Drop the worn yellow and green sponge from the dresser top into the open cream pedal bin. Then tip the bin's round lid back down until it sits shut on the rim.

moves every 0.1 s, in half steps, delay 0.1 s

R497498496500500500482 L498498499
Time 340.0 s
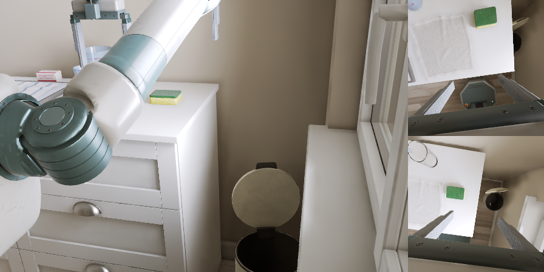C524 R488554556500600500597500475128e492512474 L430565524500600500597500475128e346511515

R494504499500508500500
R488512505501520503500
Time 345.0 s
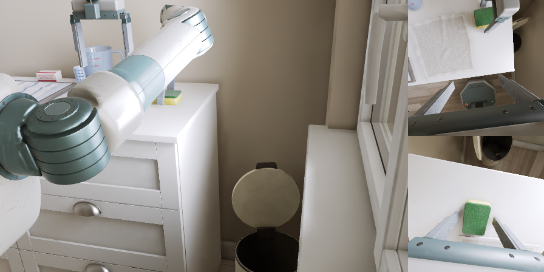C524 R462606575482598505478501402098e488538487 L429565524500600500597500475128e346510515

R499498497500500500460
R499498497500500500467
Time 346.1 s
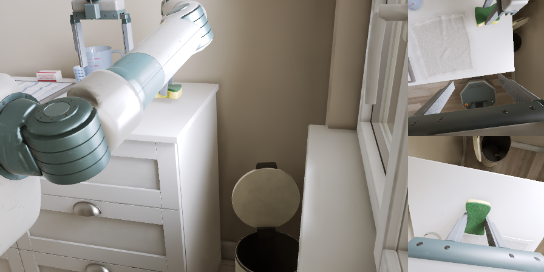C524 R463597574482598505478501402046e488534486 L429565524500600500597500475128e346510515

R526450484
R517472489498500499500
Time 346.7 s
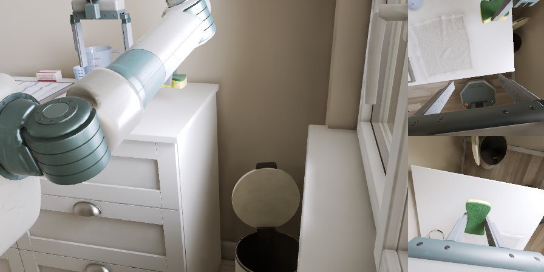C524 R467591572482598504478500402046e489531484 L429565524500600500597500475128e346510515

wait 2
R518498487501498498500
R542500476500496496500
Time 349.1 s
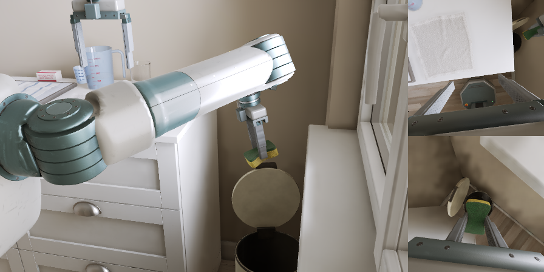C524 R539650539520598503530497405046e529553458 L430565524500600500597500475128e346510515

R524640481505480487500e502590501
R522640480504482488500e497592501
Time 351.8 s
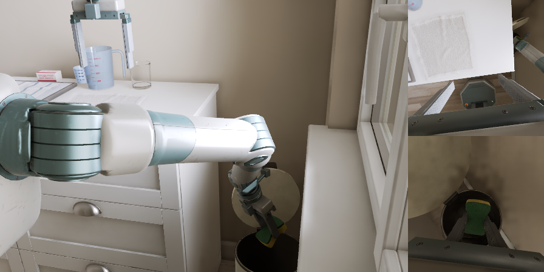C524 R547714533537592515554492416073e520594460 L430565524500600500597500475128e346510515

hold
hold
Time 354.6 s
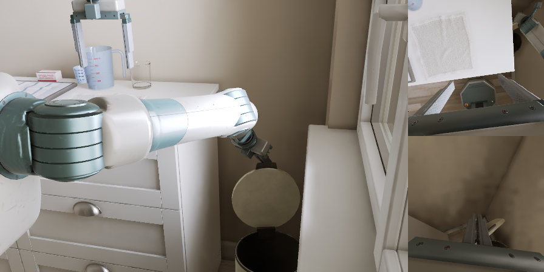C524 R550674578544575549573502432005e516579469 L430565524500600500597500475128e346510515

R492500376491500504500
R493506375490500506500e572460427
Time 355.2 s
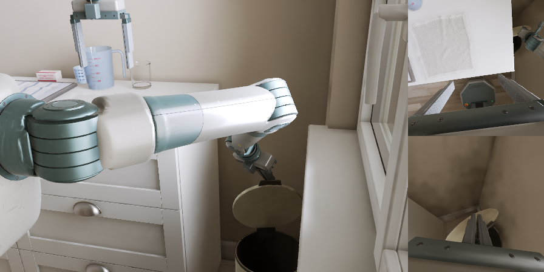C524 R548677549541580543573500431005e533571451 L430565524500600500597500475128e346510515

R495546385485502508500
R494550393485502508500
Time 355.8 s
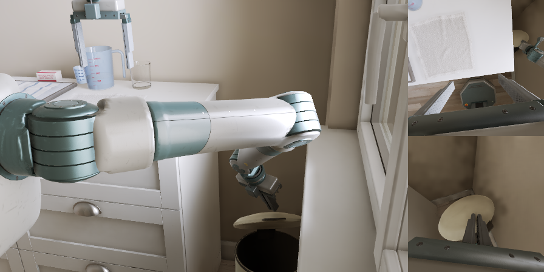C524 R548687526537586535572497430005e540575439 L430565524500600500597500475128e346510515

R497500494
hold
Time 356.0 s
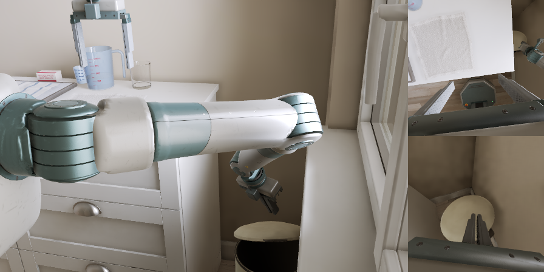C524 R548688525537586534572497430005e540575439 L430565524500600500597500475128e346510515

hold
hold
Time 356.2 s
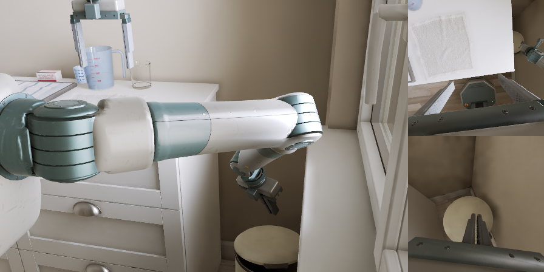C524 R548688525537587534572497430005e540575439 L430565524500600500597500475128e346510515

R497480489500500500540
R495462479500500500540
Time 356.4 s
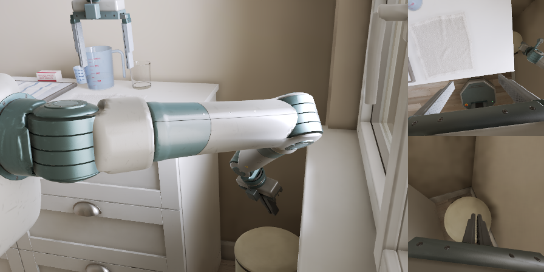C524 R547688525537587534572497430010e540575439 L430565524500600500597500475128e346510515

R492434464500500500540
R488414453500500500534
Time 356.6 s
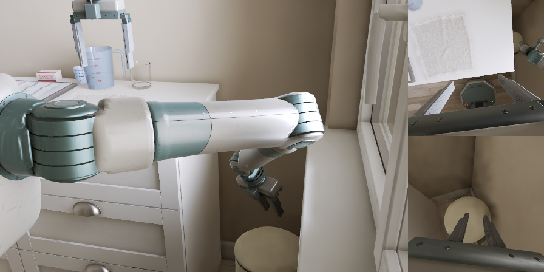C524 R547685523537587534572497430045e542572436 L430565524500600500597500475128e346510515

R484402444
R485400443
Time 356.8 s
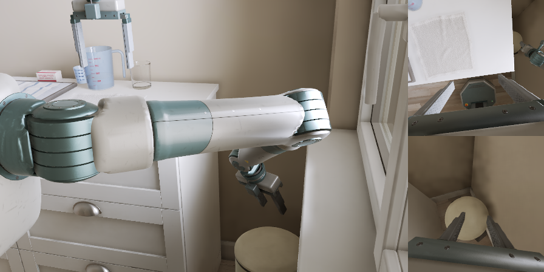C524 R546678519537587534572497430079e545568430 L430565524500600500597500475128e346510515

R486412450
R487428460
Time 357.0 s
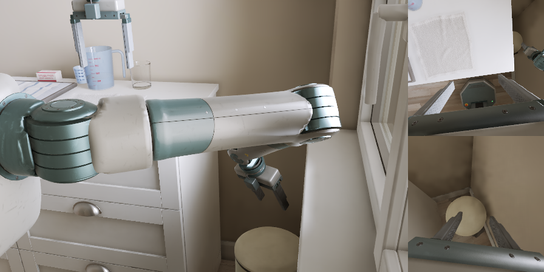C524 R545670515537587534572497430079e547565424 L430565524500600500597500475128e346511515

R491454473
hold
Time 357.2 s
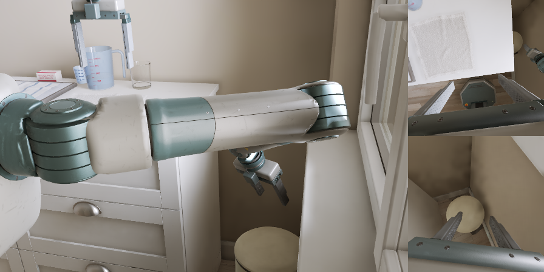C524 R544665512537587534572497430079e548563420 L430565524500600500597500475128e346511515

hold
hold
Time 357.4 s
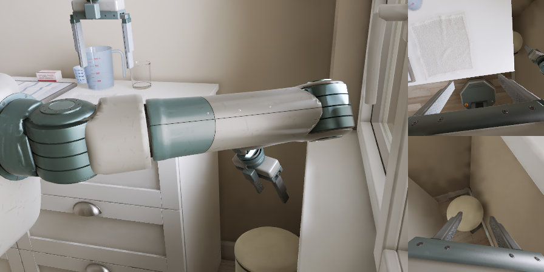C524 R544663511537587534572497430079e548562420 L430565524500600500597500475128e346511515

hold
R498496499
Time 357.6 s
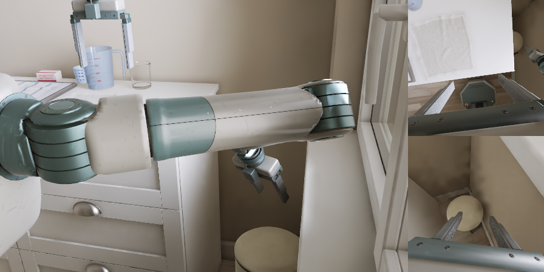C524 R544663511537587534572497430079e548562420 L430565524500600500597500475128e346511515

hold
hold
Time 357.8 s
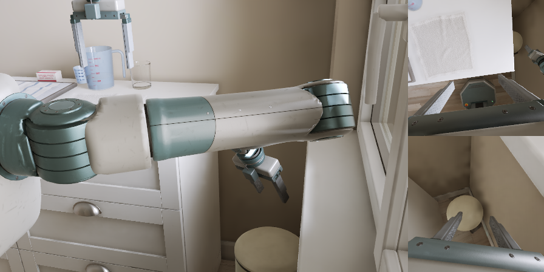C524 R544663511537587534572497430079e548562420 L430565524500600500597500475128e346511515

hold
hold
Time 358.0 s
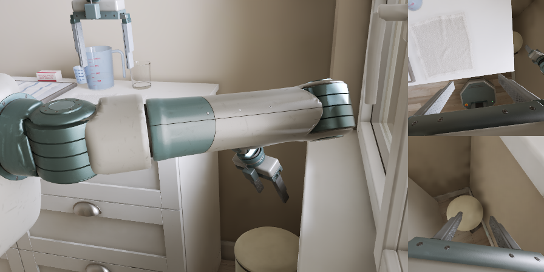C524 R544663511537587534572497430079e548562420 L430565524500600500597500475128e346511515

hold
hold
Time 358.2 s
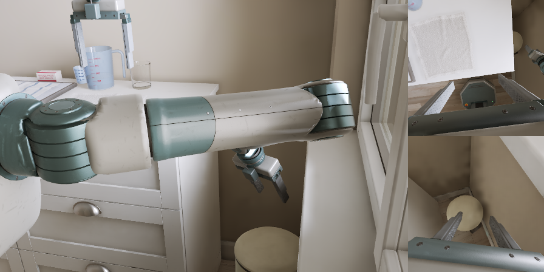C524 R544663511537587534572497430079e548562420 L430565524500600500597500475128e346511515

done
